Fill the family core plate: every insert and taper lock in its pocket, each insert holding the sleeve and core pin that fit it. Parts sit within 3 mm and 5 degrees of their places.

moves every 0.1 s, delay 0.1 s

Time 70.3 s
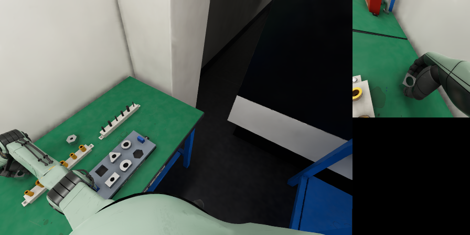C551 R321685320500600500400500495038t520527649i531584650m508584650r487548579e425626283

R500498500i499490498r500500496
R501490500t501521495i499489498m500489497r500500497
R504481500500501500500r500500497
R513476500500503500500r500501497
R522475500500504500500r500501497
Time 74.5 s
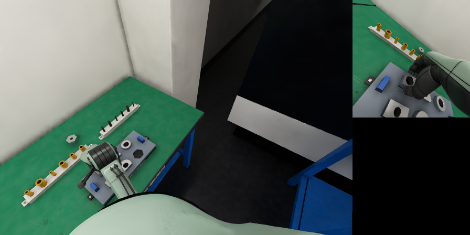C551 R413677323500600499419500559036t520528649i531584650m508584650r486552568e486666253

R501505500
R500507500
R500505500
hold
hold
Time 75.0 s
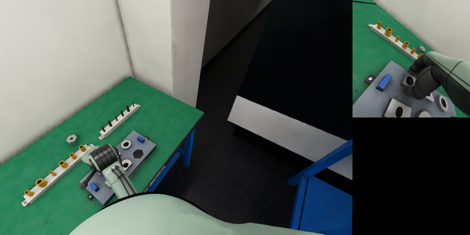C551 R413680323500600499419500559036t520528648i531584650m508584650r486552568e487666251

Rt501519496i499490498m499490497
R500501500t500509498i500496499m500496498
Rt500499500i500501500m501500500
Rm500501500
Ri500501500m500501500
R500498500t500500499i500501500
R500491500t500499500i500502500m500502500
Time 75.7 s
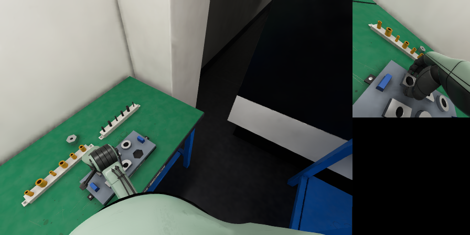C551 R413680323500600499419500559040t520526649i531585650m508585650r486552568e487666251

R499483501t500495500i500505500m500506500r500499502
R492482506500502500500t500492500i500508500m500508500r500498506
R482487514499505499500t500494500i500506500r500497508
R471492524499507499500r500498508
R462496531500510500500r500499506
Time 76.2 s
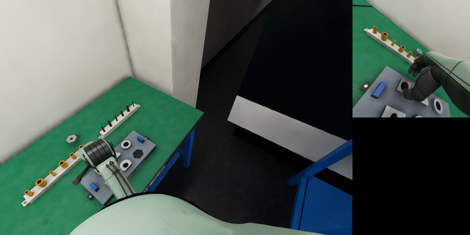C551 R409673326500600499421501562054t520519648i531593650m508593650r487550573e481665258

R458499534501511500500
R457500534501511500500
R457500534501511501500
R457501535502512501500
R458501535502512501500
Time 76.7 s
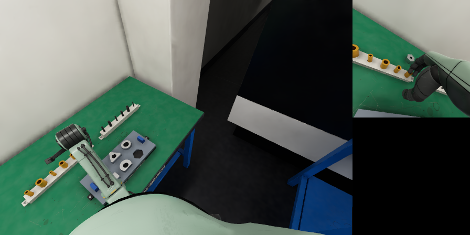C551 R387673344501600498435502576056t520518648i531593650m508594650r487549579e463657273

R458501534502511501500
R460504532502510501500
R465506529502510501500
R475508521501507501500
R485508512501504501500
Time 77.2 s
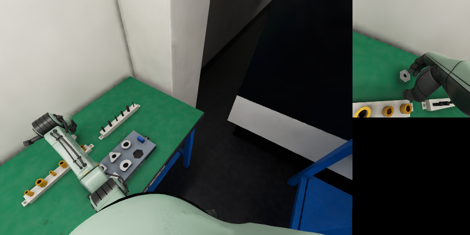C551 R365675362501600499452502588056t520518648i531593650m508594650r487549579e445643285

R494506505
hold
hold
hold
R499505501t500502500i500499500m500498500
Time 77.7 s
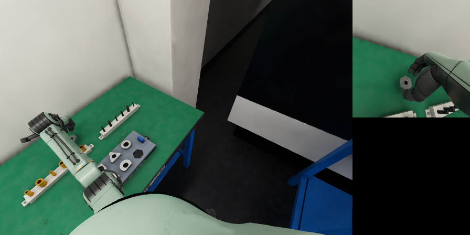C551 R361677365500600499455501590056t520518648i531593650m508594650r487549579e442640287

R499509501t500504500i500498500
R500511500t500501500i500499500m500499500
R500512500
R500512500
R500509500
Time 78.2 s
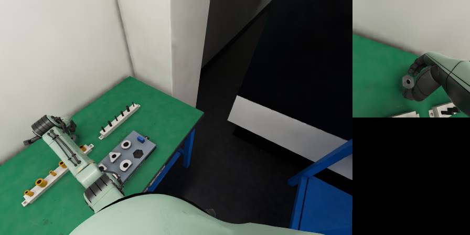C551 R361682366500600500455501590053t520520648i531592650m508592650r487549579e442640286

R500505500
hold
hold
hold
Rt500503500i500496500m500496500
Rt500504500i500495500m500495500
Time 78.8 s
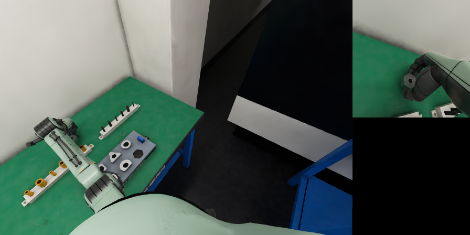C551 R360684366500600500455500590053t520520648i531592650m508592650r487549579e443641286

Rt500504500i500495500m500495500
Rt500504500i500495500m500495500
Rt500503500i499500500m500501500
Rt500499500i500501500m500501500
Rt500507499i499496499m500496499r500500499
Rt501515497i499490498m499491497r500500496
